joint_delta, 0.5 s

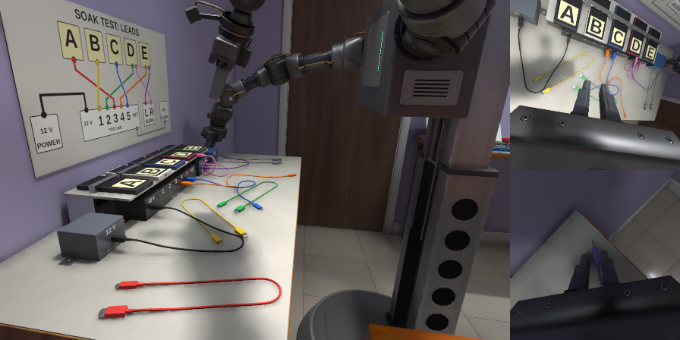R joints 83 23 -121 48 -47 -11 -25, 740 -404 23, 42 -27 -87, -55 -83 0, 18. L joints 119 51 -104 128 -64 0 -6, 505 235 304, 39 -28 -88, 0 -95 31, 16. Torso joints 734. Base. Camera 314 873 321, 15 -95 -29, -99 -16 2

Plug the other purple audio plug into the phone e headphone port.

R490492498477509509491500 B500500500
